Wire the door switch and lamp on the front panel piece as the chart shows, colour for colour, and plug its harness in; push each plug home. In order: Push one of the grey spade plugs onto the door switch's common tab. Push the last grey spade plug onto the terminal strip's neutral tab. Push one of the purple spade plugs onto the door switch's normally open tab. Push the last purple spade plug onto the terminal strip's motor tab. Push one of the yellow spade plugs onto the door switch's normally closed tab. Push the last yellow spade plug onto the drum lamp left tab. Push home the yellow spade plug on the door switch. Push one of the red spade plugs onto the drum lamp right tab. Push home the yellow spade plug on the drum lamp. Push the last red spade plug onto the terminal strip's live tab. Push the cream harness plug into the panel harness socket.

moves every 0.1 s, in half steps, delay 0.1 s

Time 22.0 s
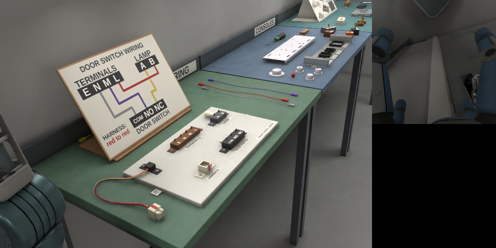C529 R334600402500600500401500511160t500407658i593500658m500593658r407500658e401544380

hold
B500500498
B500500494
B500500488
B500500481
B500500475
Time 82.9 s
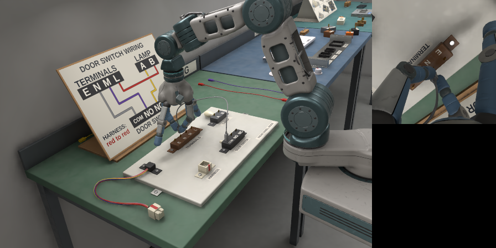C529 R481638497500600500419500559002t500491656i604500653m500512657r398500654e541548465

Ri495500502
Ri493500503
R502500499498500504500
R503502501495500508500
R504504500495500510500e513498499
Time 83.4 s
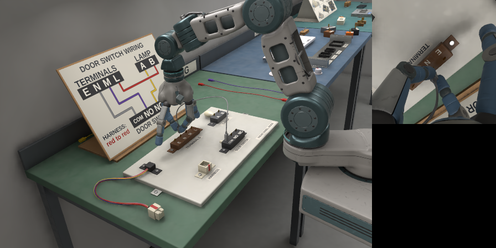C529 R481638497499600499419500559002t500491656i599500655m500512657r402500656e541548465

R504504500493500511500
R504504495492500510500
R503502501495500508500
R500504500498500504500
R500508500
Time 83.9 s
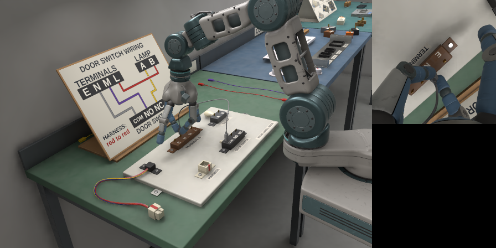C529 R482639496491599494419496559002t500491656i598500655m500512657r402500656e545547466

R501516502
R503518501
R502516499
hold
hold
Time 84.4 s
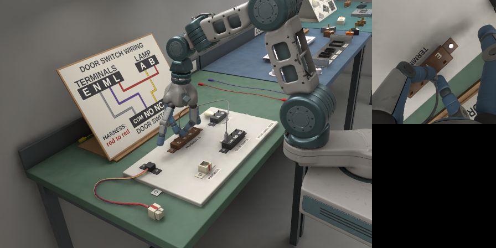C529 R482641496490599493419495559001t500491656i598500655m500511657r402500656e545547466

hold
R500506500t500512493i499500501m500480488r501500500
R500500500t500508496m500485492
Rt500506497m500489494
Rt500505498m500491496
Rt500504499i503500499m500493497r497500499
Rt500503499i506500497m500494497r494500497
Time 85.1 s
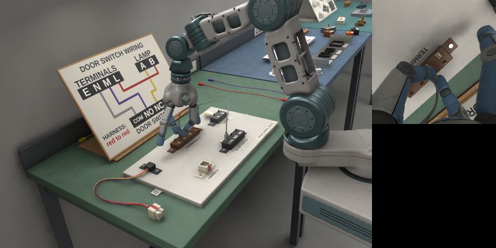C529 R482640496490599493419496559003t500490657i597500656m500512657r403500656e545547466

Rt500502499i509500495m500495498r491500495
R500502500i510500494m500496498r490500494
Ri510500494r490500494
Rt500502499i509500494r491500494
Ri508500495m500497499r492500495
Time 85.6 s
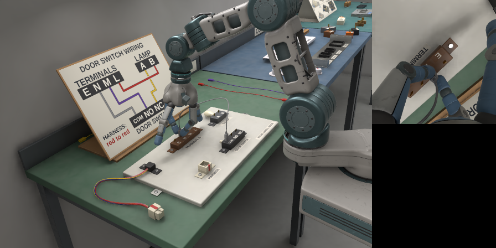C529 R482640496490599493419496559004t500489657i609500649m500513658r391500649e545547466

Rt500501500i506500496r494500496
Ri505500497r495500497
Ri503500497r497500498
R500500500r498500498
R500498500501500497500i502500498r498500498
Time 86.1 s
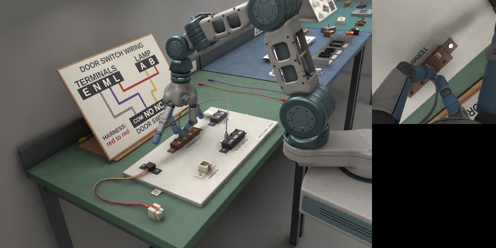C529 R482640496490599493419496559005t500489658i618500644m500513658r382500644e545547466

R500496500502500496500i503500497r498500498
R500492500504500495500
R500488500505500492500
R500484500506500491500i499500500
R500484500506500491500i499500501
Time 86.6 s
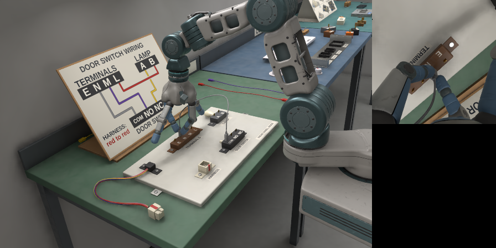C529 R482639496495600496419498559005t500489658i621500641m500513658r380500642e544547466

R499484503506500491500
R499490503t500502499
R500496500
hold
hold
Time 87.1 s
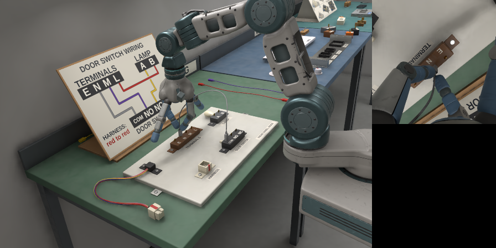C529 R482636497500600500419500559003t500490657i620500642m500512658r380500642e542548464

Rt500503499m500496498
R499500498t500508496i498500502m500488493r502500502
Rt500513492i494500505m500479487r506500505
Rt500512493i493500505m500481489r507500505
R500500500t500508496i496500503m500487493r506500505
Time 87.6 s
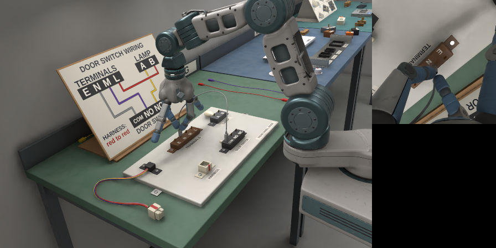C529 R482636496500600500419500559000t500491657i615500645m500510657r385500645e542548464

Rt500504498i498500501m500493496
Ri498500501
Ri499500500m500492496r497500497
Ri501500499r494500495
hold
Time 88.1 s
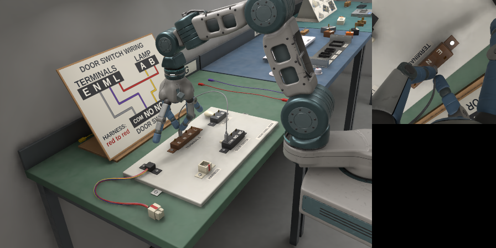C529 R482636496500600500419500559001t500491657i612500647m500511657r386500647e542548464

hold
hold
R500508500
R501514502
R503514501
Rt500506497m500490495
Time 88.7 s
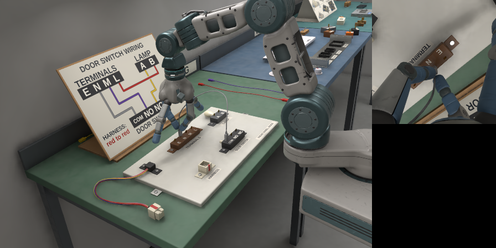C529 R482637497499600500419499559001t500491657i614500646m500511657r382500643e542548464

Ri499500501m500489495
Rt500507497i498500502m500488494r501500501
Rt500508496i497500502m500487493
R499514498t500509495i497500502m500486492r502500502
R499518498i497500502m500484491
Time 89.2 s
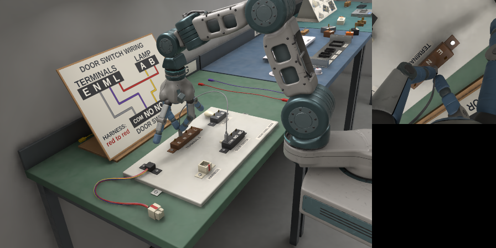C529 R482637497499600500419499559001t500491657i612500648m500511657r382500644e542548464

R501518497t500510495i497500502m500483491r502500502
Rt500511494i496500502m500482490
Ri496500502m500481489r502500502
Rt500512493i496500502m500480488
Rt500513493i497500502m500479488r502500502
R501518502t500514492i497500502m500478487r502500502
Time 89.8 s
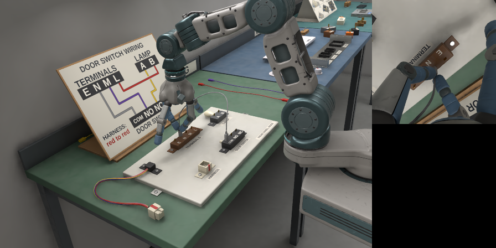C529 R482637496499600500419499559000t500491656i606500651m500510657r386500646e542548464

R501522502i497500502m500477486
Rt500515491i496500502m500476485r502500502
Rt500516491i496500502m500475484
R502520499
Rt500516490i497500502m500474483r502500501
hold
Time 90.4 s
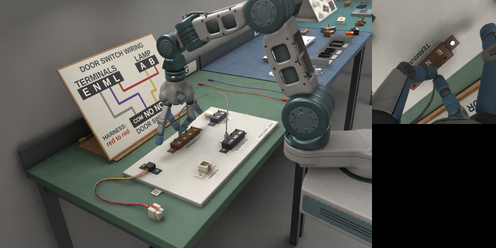C529 R482637497499600500419499559000t500491656i600500654m500510656r389500649e542548464

R502524499
R502526499i498500501r505500503
R502526499m500475484r506500504
hold
hold
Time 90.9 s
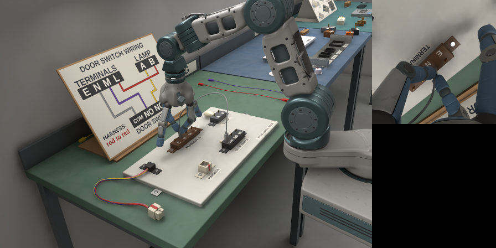C529 R482639497499600500419499559000t500491656i598500656m500510656r394500652e541548464

hold
Rr500500499
R502520499
R502524499
R502526499r505500502
Rr507500503
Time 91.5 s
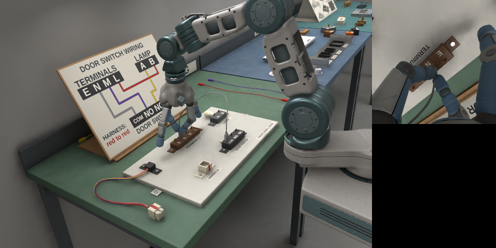C529 R482639496498600500419499559000t500491656i598500656m500510656r396500652e541548464

hold
hold
R503526501
R503528501
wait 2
R503512501
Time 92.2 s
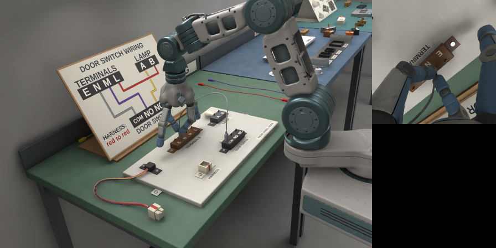C529 R482639497498600500419498559000t500491656i598500656m500510656r403500655e541548464

R501498502
R501496502
R501496502
R500500500
R500504500
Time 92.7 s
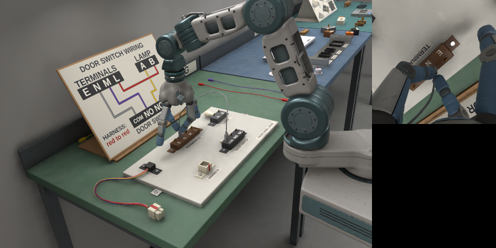C529 R482638497500600500419500559000t500491656i598500656m500510656r403500655e542548464

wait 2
Rr499500500
Rt500511494i507500496m500483489r493500497
Rt500499499i515500491m500498497r481500489
Rt500491501i525500483m500508501r481500488
Rt500489501m500510501r482500487
Rt500490502m500511502r487500490
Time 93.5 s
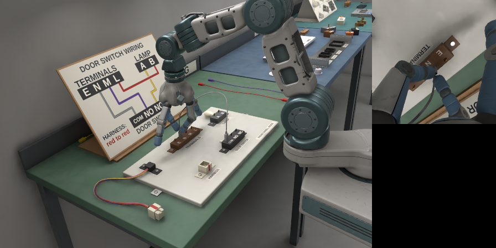C529 R482638497500600500419500559004t500488656i611500648m500511656r389500648e541548464

Rt500496501i506500495m500505501r493500495
Rr496500497
Rt500501500m500499500
hold
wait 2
R495496491
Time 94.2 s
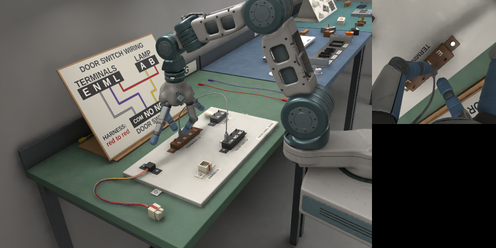C529 R482638497500600500419500559020t500480658i624500638m500520658r376500638e541548464

R489488481
R480474470
R475458463
R472436458
R473414456
